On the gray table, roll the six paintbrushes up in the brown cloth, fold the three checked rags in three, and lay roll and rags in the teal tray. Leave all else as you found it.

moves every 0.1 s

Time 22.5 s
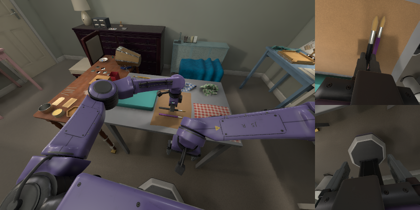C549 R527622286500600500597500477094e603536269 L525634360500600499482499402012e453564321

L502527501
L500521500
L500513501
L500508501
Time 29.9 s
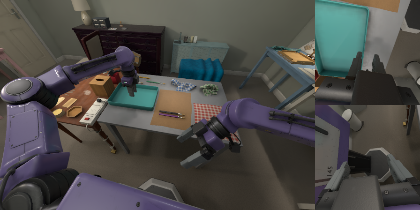C549 R526596281437574476505534594094e627547245 L465605367500600500477500403028e405554308

R576531514512496464500e508506483
R574525518511499465500e507504485
R570518520511501468500e505505488
R565512520510503471500e504504489
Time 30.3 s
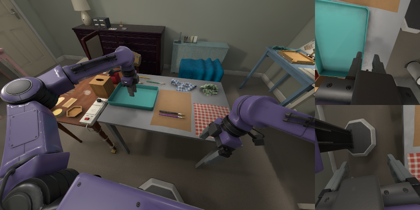C549 R551604287471595487514518597094e629549239 L465605367500600500477500403028e405554308

R558506518510504474500e504504490
R550502516509504478500e503503492
R540500513507503482500e502502495
R529499509505503487500e501501496
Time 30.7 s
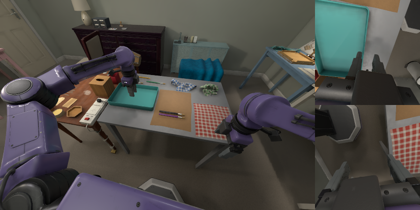C549 R567606293495600498521503598094e631551236 L465605367500600500477500403028e405554309

R518499506503502492500e501502498
R509499503502501496500e500501499
hold
hold
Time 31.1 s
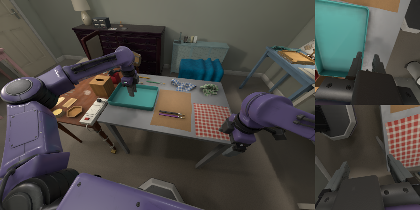C549 R571605294499600500523500597094e631551235 L465605367500600500477500403028e405554308

hold
hold
B505500500
B515500500
L500501501 B527500500
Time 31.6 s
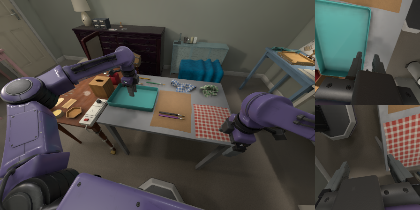C548 R571605294500600501523499597094e631551235 L465605368500600500477500403028e405554308

B539500500
B548500500
L500501502500500500500 B556500500
B561500500
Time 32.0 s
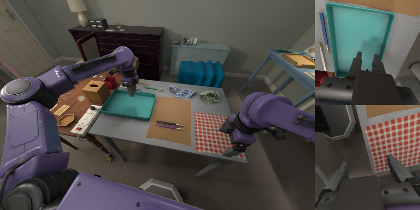C549 R571605294500600500523500597094e630551232 L465605367500600500477500403028e405554305

B565500500
B567500500
B566500500
B563500500
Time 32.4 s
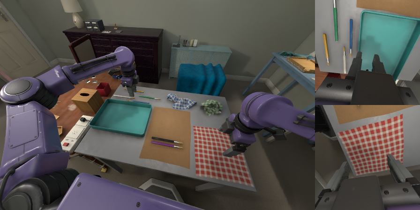C549 R571605293500600500523500597094e630551231 L465605367500600500477500403028e404554304

B557500499
B550500499
B541500500
B531500500
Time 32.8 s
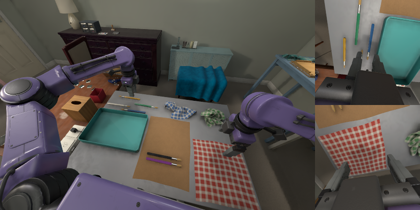C549 R571606293500600500523500597094e631551233 L465605367500600500477500403028e405554306

B520500500
hold
hold
hold
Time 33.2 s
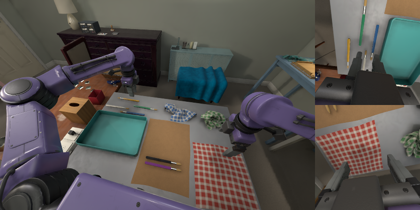C549 R571605294500600500523500597094e631551235 L465605367500600500477500403028e405554309

L502503500 B501500500
L506510503
L511517505
L514522504
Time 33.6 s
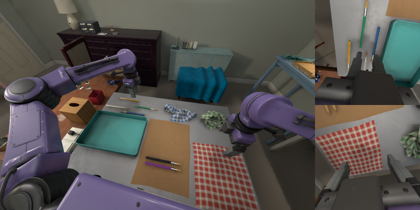C549 R571605293500600500523500597094e631551235 L467609368500600500478500403028e406555309

L518527504
L520532506
L522537507
L521539507e516518511
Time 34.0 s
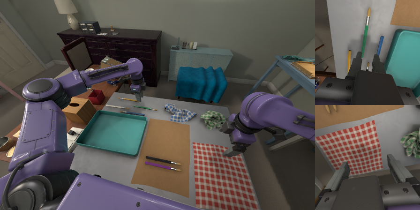C549 R571605294500600500523500597094e631551235 L474620370499600500478499403028e412558313

L518540505
L514540504501500499500
L508537502
L504532501
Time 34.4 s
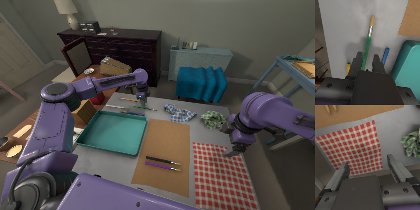C549 R571605294500600500523500597094e631551235 L478634372500600500478500403028e417564316

L501525500
L500520500
L500514500
L500512500e501507501
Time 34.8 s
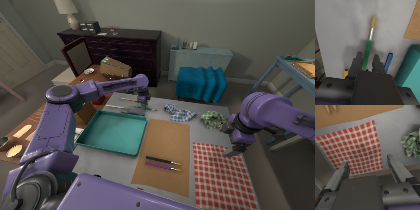C549 R571605294500600500523500597094e631551235 L479641372500600500478500403028e417567317

L500510500e501507501
L500508500e499508500
L500506500e501504501
Le500501500
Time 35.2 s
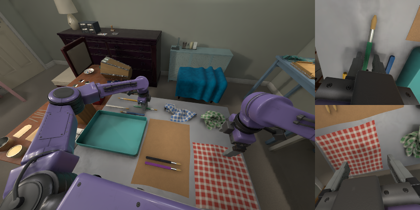C549 R571605294500600500523500597094e631551235 L479644372500600500477500403028e418570317

L500502500
L500501500
hold
hold
L500500500500500500497
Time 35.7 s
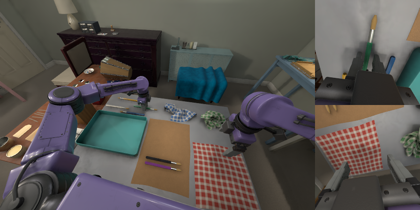C549 R571605294500600500523500597094e631551235 L479644372500600500477500403028e418569317

hold
hold
L500500500500500500497
hold
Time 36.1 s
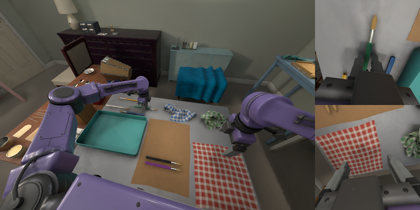C549 R571605294500600500523500597094e631551235 L479644372500600500477500403022e418569317

L500500500500500500497
hold
L500499500500500500497
hold
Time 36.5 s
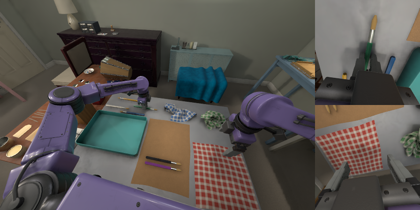C549 R571605294500600500523500597094e631551235 L479644372500600500477500403016e418569317

L500499500500500500497
hold
L500500500500500500497
hold
L500500500500500500497
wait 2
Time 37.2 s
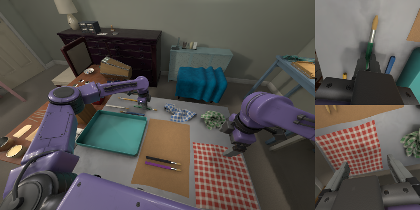C549 R571605294500600500523500597094e631551235 L479644372500600500477500403012e418569317

L500495499
L500488499
L499479500
L500472499
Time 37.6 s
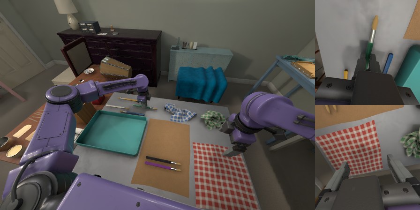C549 R571605294500600500523500597094e631551235 L479639372500600500477500403012e417567317

L501463496e495487497
L503459491
L506464480
L510474468
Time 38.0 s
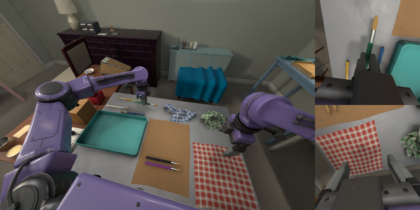C549 R571606294500600500523500597094e631551235 L480627367500600501477501403012e415562315

L513486459
L514494455
L514499453499499500500e492495495
L514500452e494496496
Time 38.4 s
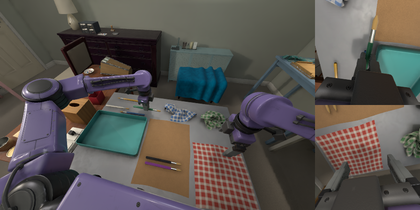C549 R571606294500600500523500597094e631551235 L484624354500600501478501403012e411558313

L515500452e496496497
L515500452e499495498
L515501452
L514501453
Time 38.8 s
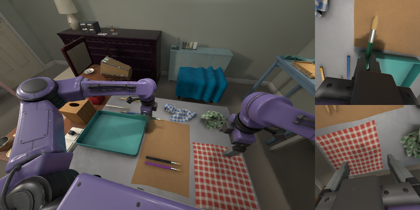C549 R571605294500600500523500597094e631551235 L490624335500600501478501402012e410556312

L514500453
L515500453
L515500453e511492503
L515500453500499500500e513493504
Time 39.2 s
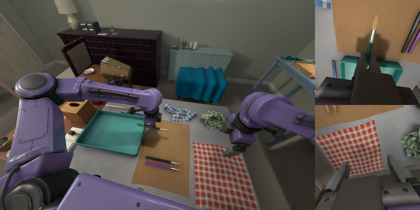C549 R571605294500600500523500597094e631551235 L495624319500600501478501402012e413553312

L514500453e515492504
L514500453e519490504
L514500453499500500500e522489504
L515500453e525489505
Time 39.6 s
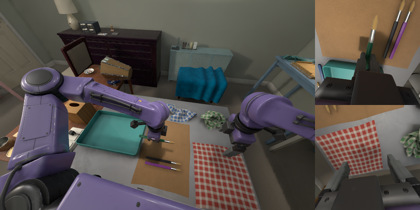C549 R571605294500600500523500597094e631551235 L501624302500600501479501402012e419549314

L515501453e528489505
L514503454e531490504
L512513458e533496505
L510523466e532504507
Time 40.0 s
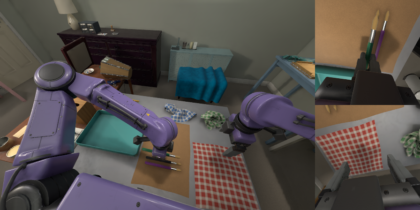C549 R571605294500600500523500597094e631551235 L505627287500600501479501402012e430545316

L506530478e526512508
L503531490e516516508
L501527497
L500521499
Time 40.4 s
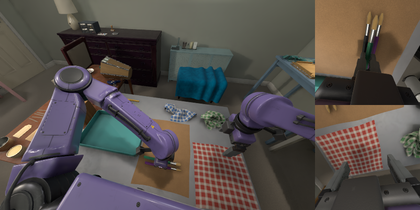C549 R571605294500600500523500597094e631551235 L507637283500600500479500402012e437550318

L500512500
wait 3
L500500500
hold
L501502500500499500500
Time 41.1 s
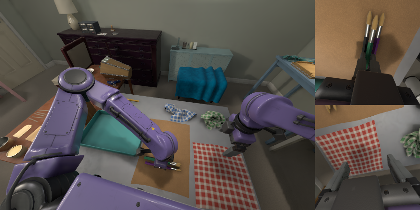C549 R571605294500600500523500597094e631551235 L507639283500600500479500402012e438552319

hold
L501503499
L501503498500499500500
L501504498
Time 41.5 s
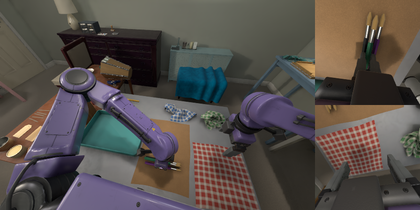C549 R571605294500600500523500597094e631551235 L507640283500600500480500402012e439552319

L501503499
L501503499
hold
hold
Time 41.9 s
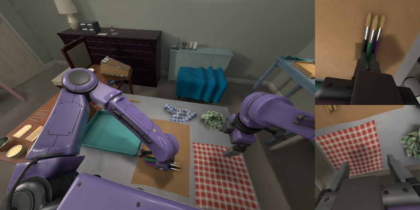C549 R571605294500600500523500597094e631551235 L508641282500600500481500402012e440553319

hold
L500500500500500500507
hold
hold
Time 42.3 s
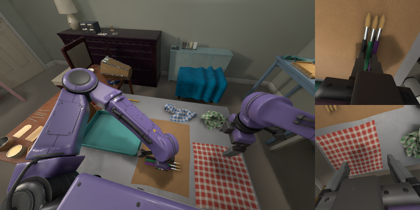C549 R571605294500600500523500597094e631551235 L508641282500600500481500402019e440553319

hold
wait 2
L499494500
L499488500
L499478501e492489496
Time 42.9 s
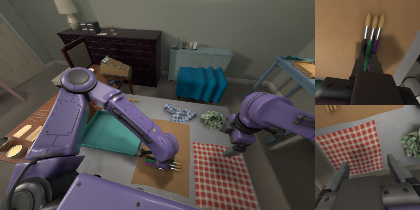C549 R571605294500600500523500597094e631551235 L507640282500600500481500402019e439551319

L499471502500500500503e488486495
L496464507e481483492
L492461513e473482490
L485468523e464490490
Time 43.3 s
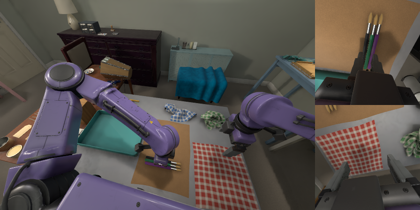C549 R571605294500600500523500597094e631551235 L507630284500600500481500402022e433546316

L479478532e458499490
L475489539e456507490
L473495543e457512490
L473498543
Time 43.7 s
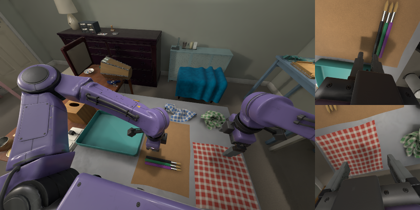C549 R571605294500600500523500597094e631551235 L498622297501600500481500402022e418547312

L473499543
L472499542
L472499543501499501503
L472499543e474513488
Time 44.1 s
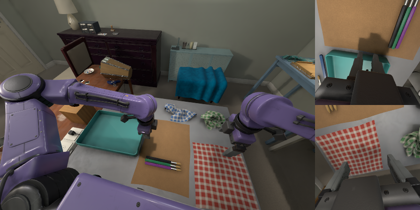C549 R571605294500600500523500597094e631551235 L489622312500600500481500402025e406551308

L473499543
L473499543500500500500
L473498543
L473498543
